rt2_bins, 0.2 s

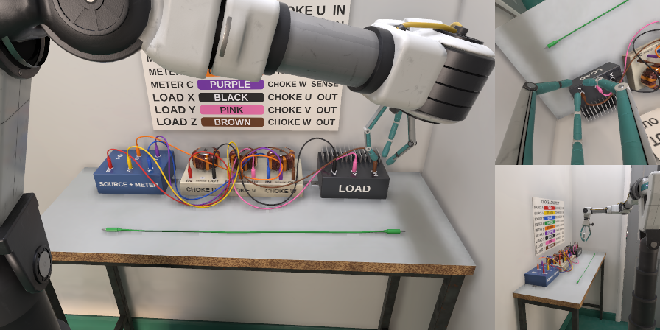R 395 -727 155, 10 8 -99, 92 38 12, 26, tips 0 -19 200, 17 9 199, -17 10 199. Base. Camera -383 -293 616, 86 -10 -50, -14 -99 -3

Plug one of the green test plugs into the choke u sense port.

0 113 132 124 124 132 154 217 128 128 128 128 128 128 128 128 128 128 128 128
